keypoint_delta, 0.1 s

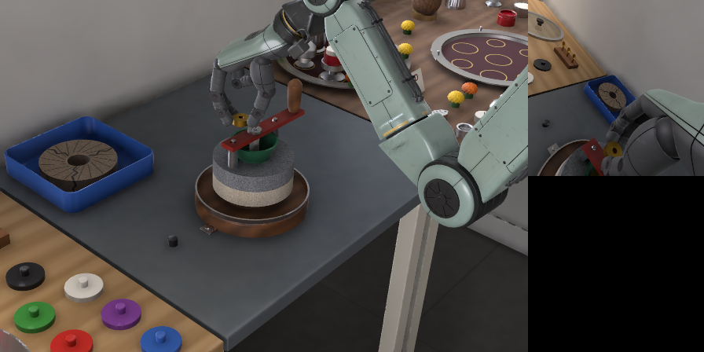R -7 666 1197, 0 100 0, -93 0 36, 20, tips 20 37 149, 31 76 149, 8 77 150, -13 50 69. Base. Camera 854, 2 55 84, 100 -4 0

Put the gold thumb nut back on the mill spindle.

R500452502486500504515500493t501516495i499493498m500490496r500500499 B500500500
